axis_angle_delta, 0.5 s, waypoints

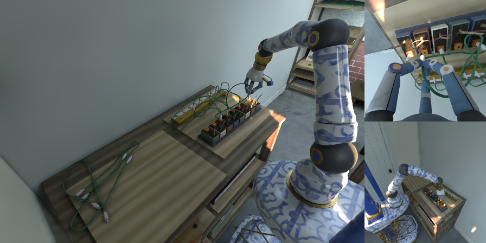R 493 -318 990, 19 -5 -98, 70 71 9, 1, tips 0 -15 146, 6 0 147, -4 4 147. Base. Camera 99 584 1537, 55 -55 -63, -72 -69 -3

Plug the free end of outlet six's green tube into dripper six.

position: -0.1 0.0 0.1; rotation: -0.62 -0.75 -0.22 0.1; gripper: 0.0; thumb: 0.0 0.8 -0.3; index: -1.1 -0.4 -0.6; middle: 0.9 -0.7 -0.6
